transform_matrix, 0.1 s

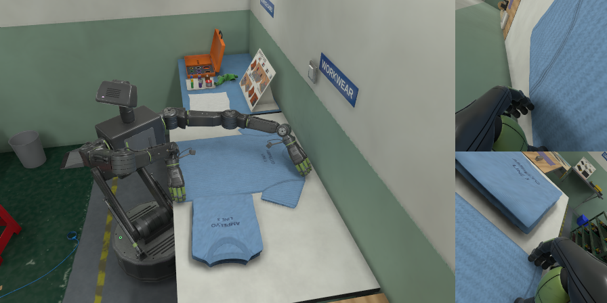R 363 28 16, 1 0 -100, 88 -47 1, 62, tips 15 8 124, 21 85 126, 4 86 125, -12 86 122, -26 84 111. L 655 575 17, 26 33 -91, -84 54 -4, 62, tips 15 -8 125, 21 -85 125, 4 -85 125, -12 -86 122, -27 -88 109. Base. Camera 1391 -590 1173, -59 53 -61, 68 73 -2
right matrix: 0.468 0.884 0.008 0.363 0.884 -0.468 0.004 0.028 0.007 0.005 -1.000 0.016; gripper: 0.062; thumb: 0.015 0.008 0.124; index: 0.021 0.085 0.126; middle: 0.004 0.086 0.125; ring: -0.012 0.086 0.122; little: -0.026 0.084 0.111
left matrix: -0.480 -0.839 0.258 0.655 -0.770 0.543 0.335 0.575 -0.421 -0.038 -0.906 0.017; gripper: 0.062; thumb: 0.015 -0.008 0.125; index: 0.021 -0.085 0.125; middle: 0.004 -0.085 0.125; ring: -0.012 -0.086 0.122; little: -0.027 -0.088 0.109
base: 0.000 0.000 0.000

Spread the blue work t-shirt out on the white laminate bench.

right matrix: 0.468 0.884 0.006 0.363 0.884 -0.468 0.003 0.028 0.006 0.004 -1.000 0.013; index: 0.021 0.086 0.126; middle: 0.004 0.085 0.125; ring: -0.012 0.087 0.122; little: -0.027 0.088 0.109
left matrix: -0.480 -0.838 0.257 0.655 -0.769 0.544 0.335 0.576 -0.421 -0.037 -0.906 0.015; middle: 0.004 -0.086 0.125
